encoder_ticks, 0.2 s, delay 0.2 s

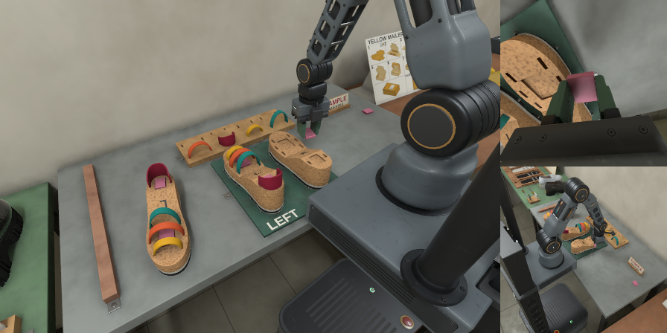R joints 6 28 128 0 25 13, 407 -39 84, 0 0 -100, -33 -94 0, 33. Torso joints 588. Base. Camera -72 498 555, 63 -41 -66, -58 -81 -5
2120,2361,3502,2045,2330,2198,33,588,0,0,2048

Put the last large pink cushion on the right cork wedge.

2002,2390,3456,2051,2350,2186,31,588,0,0,2048
